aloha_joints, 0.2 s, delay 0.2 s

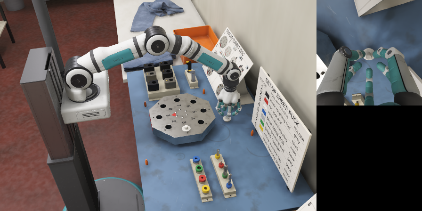R joints -1 67 60 0 53 69, 748 19 60, 0 0 -100, 38 -93 0, 40, tips 0 -28 146, 26 -9 146, 16 23 146, -16 23 146, -27 -9 147. Torso joints 818. Base. Camera 278 -1207 1192, 7 77 -64, 99 -14 -6
[-0.026, 1.170, 1.053, 0.004, 0.917, 1.208, 0.25, 0.000, -0.028, 0.146, 0.026, -0.009, 0.146, 0.016, 0.023, 0.146, -0.016, 0.023, 0.146, -0.027, -0.009, 0.147, 0.818, 0.000, 0.000, 0.000]

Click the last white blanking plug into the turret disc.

[-0.026, 1.189, 1.048, 0.003, 0.903, 1.209, 0.22, 0.000, -0.024, 0.146, 0.022, -0.007, 0.146, 0.013, 0.019, 0.146, -0.014, 0.020, 0.146, -0.022, -0.007, 0.147, 0.818, 0.000, 0.000, 0.000]
